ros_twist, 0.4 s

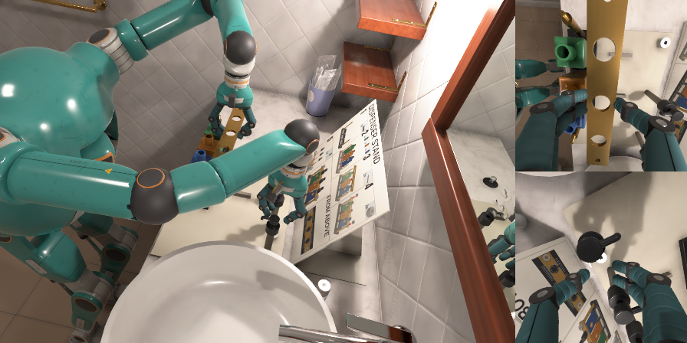R 611 -52 106, -3 0 -100, -93 36 3, 31, tips 0 -25 146, 12 23 147, -12 23 147. L 445 127 178, -1 0 -100, 100 1 -1, 33, tips 0 25 145, 12 -25 147, -12 -25 146. Base. Camera 583 -647 773, -5 73 -68, 98 18 12

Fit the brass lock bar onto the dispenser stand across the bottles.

right_twist: {linear: {x: 0.000, y: 0.000, z: 0.000}, angular: {x: 0.00, y: 0.00, z: 0.00}}
right_gripper: {position: 0.031}
right_thumb: {thumb_x: 0.000, thumb_y: 0.000, thumb_z: 0.000}
right_index: {index_x: 0.000, index_y: 0.000, index_z: 0.000}
right_middle: {middle_x: 0.000, middle_y: 0.000, middle_z: 0.000}
left_twist: {linear: {x: -0.126, y: -0.006, z: 0.002}, angular: {x: 0.00, y: 0.00, z: 0.00}}
left_gripper: {position: 0.019}
left_thumb: {thumb_x: 0.000, thumb_y: 0.000, thumb_z: 0.000}
left_index: {index_x: 0.000, index_y: 0.000, index_z: 0.000}
left_middle: {middle_x: 0.000, middle_y: 0.000, middle_z: 0.000}
cmd_vel: {linear: {x: 0.000, y: 0.000}, angular: {z: 0.000}}
